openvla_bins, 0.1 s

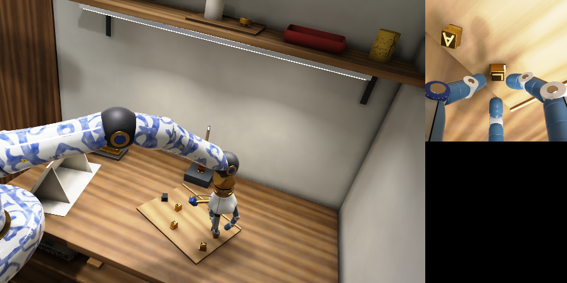R 23 277 1036, -6 85 52, 37 -47 81, 29, tips 0 -23 147, 19 12 146, -19 11 146. Base. Camera 801, 17 -85 -50

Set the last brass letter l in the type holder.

128 131 130 128 128 128 52 128 128 128 128 128 128 128 128 128 128 128 128
